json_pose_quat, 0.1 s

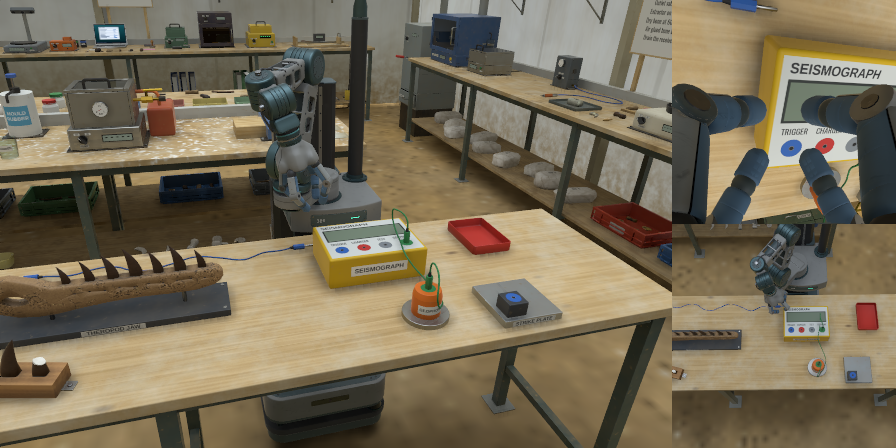R 371 -91 188, 5 28 -96, 58 77 26, 45, tips 0 -32 157, 31 0 158, 0 32 157, -32 0 157. Base. Camera 1512 -336 695, -86 24 -44, 26 97 1
{"arm": {"position": [0.371, -0.091, 0.188], "rotation": [0.020, -0.303, -0.942, -0.145], "gripper": 0.045, "thumb": [0.000, -0.032, 0.157], "index": [0.031, 0.000, 0.158], "middle": [0.000, 0.032, 0.157], "ring": [-0.032, 0.000, 0.157]}, "base": [0.000, 0.000, 0.000]}

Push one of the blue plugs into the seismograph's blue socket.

{"arm": {"position": [0.346, -0.144, 0.160], "rotation": [0.083, -0.317, -0.908, -0.262], "index": [0.032, 0.000, 0.158], "middle": [0.000, 0.032, 0.158], "ring": [-0.032, 0.000, 0.158]}}
